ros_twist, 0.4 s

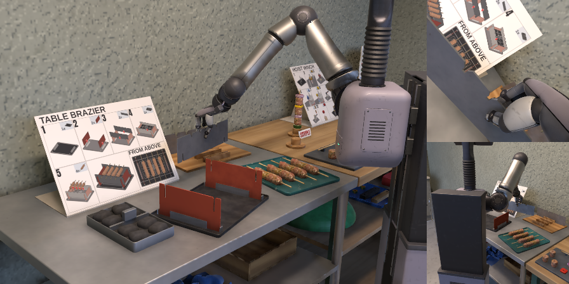R 522 -247 155, 4 -2 -100, 88 -47 5, 0, tips 12 33 104, 19 42 105, 5 42 105, -9 36 47. Base. Camera 375 1358 641, 7 -95 -30, -100 -8 2

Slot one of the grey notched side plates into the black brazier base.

twist: {linear: {x: 0.030, y: 0.222, z: 0.025}, angular: {x: 0.00, y: -0.02, z: 0.02}}
gripper: {position: 0.000}
thumb: {thumb_x: 0.000, thumb_y: 0.000, thumb_z: 0.000}
index: {index_x: 0.000, index_y: 0.000, index_z: 0.000}
middle: {middle_x: 0.000, middle_y: 0.000, middle_z: 0.000}
ring: {ring_x: 0.000, ring_y: 0.000, ring_z: 0.000}
cmd_vel: {linear: {x: 0.000, y: 0.000}, angular: {z: 0.000}}
